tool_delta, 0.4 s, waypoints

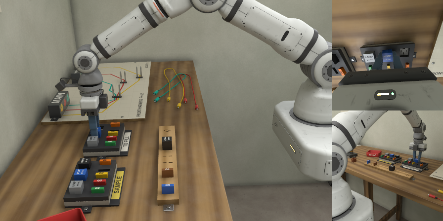R -235 509 1017, -2 100 0, -1 0 100, 27. Camera 558, -2 41 91, 100 4 0

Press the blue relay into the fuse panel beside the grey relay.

R499500516500499500474
